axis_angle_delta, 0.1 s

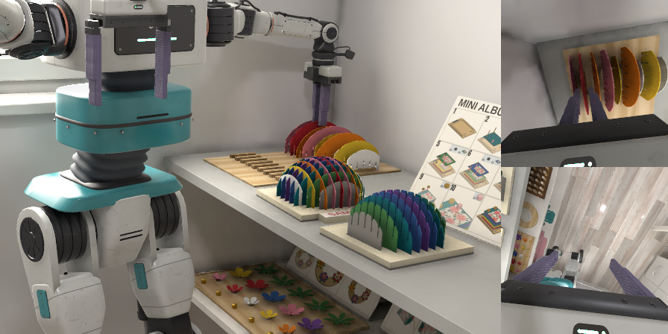R 329 -200 326, 0 0 -100, 0 -100 0, 128. L -80 785 105, 0 0 -100, 97 -26 0, 21. Base. Camera 1501 -1053 573, -69 68 -25, 69 72 4

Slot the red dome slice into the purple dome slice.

left position: 0.0 0.0 0.0; gripper: 0.0
base: 0.0 0.0 0.0
